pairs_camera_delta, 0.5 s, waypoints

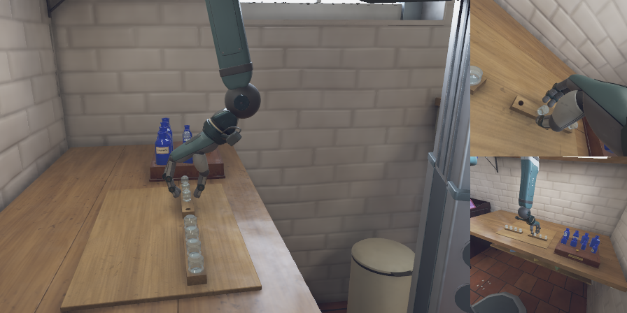R -107 77 858, -4 96 28, -100 -7 7, 29, tips 15 25 124, 24 69 125, 6 69 125. Camera 1159, 0 -96 -28

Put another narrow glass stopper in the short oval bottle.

position x=+0 y=+7 z=+2 rotation rx=+0.0 ry=+0.0 rz=+0.1 grip=-9 thumb thumb_x=+0 thumb_y=+5 thumb_z=+0 index index_x=+0 index_y=-4 index_z=+0 middle middle_x=+0 middle_y=-4 middle_z=+0
